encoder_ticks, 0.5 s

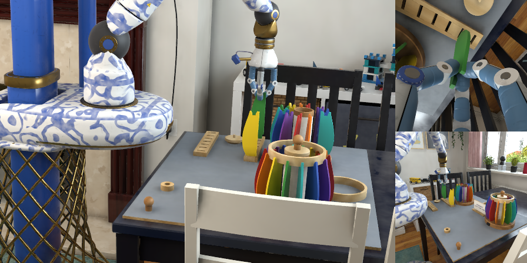R joints -16 36 25 99 -18 49 -40, 454 275 167, 0 1 -100, 2 100 1, 0, tips 0 -10 146, 5 5 144, -5 5 145. Torso joints 523. Base. Camera 632 -1666 640, -18 94 -29, 98 20 4
1868,2454,2335,3174,1840,2609,1596,0,0,-10,146,5,5,144,-5,5,145,523,0,0,2048

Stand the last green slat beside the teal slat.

1865,2364,2241,3032,1959,2808,1948,37,0,20,124,-27,-16,112,26,-15,113,523,0,0,2048
